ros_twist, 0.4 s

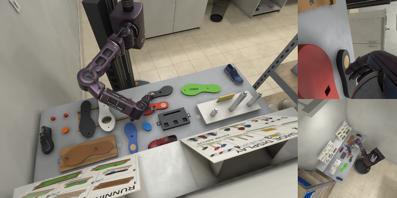R 271 -381 846, 56 32 -77, -50 87 0, 61, tips 12 2 105, 17 76 105, 3 76 105, -10 77 102, -23 78 90. Base. Camera 400 -833 1640, -17 51 -84, 97 25 -4

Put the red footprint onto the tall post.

twist: {linear: {x: 0.022, y: 0.009, z: -0.065}, angular: {x: -0.03, y: 0.00, z: 0.00}}
gripper: {position: 0.061}
thumb: {thumb_x: 0.000, thumb_y: 0.000, thumb_z: 0.000}
index: {index_x: 0.000, index_y: 0.000, index_z: 0.000}
middle: {middle_x: 0.000, middle_y: 0.000, middle_z: 0.000}
ring: {ring_x: 0.000, ring_y: 0.000, ring_z: 0.000}
little: {little_x: 0.000, little_y: 0.000, little_z: 0.000}
cmd_vel: {linear: {x: 0.000, y: 0.000}, angular: {z: 0.000}}
